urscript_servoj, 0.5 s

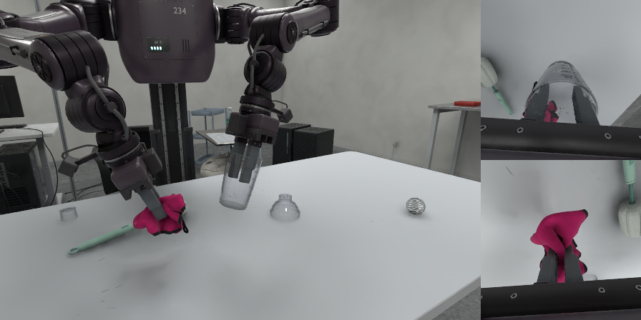R joints 70 29 -83 68 -72 6 39, 534 -89 107, -11 37 -92, -99 3 13, 8. L joints 88 34 -105 91 -55 3 70, 537 71 158, 11 -32 -94, 97 24 3, 32. Torso joints 769. Base. Camera 1036 -98 336, -91 31 -27, 33 94 -2
servoj([1.2151, 0.4979, -1.4484, 1.1849, -1.2651, 0.0996, 0.6875]) # right
rq_move(235) # right
servoj([1.5422, 0.5952, -1.8304, 1.5818, -0.9599, 0.0525, 1.2261]) # left
rq_move(181) # left
set_torso([0.769])
set_base([0.000, 0.000, 0.0000])

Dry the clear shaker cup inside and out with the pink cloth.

servoj([1.0359, 0.8049, -1.3474, 1.4759, -1.1184, 0.4872, 0.2946]) # right
rq_move(245) # right
servoj([1.4797, 0.9939, -1.8701, 2.1329, -0.4633, -0.0679, 0.3636]) # left
rq_move(148) # left
set_base([0.000, 0.000, -0.0006])
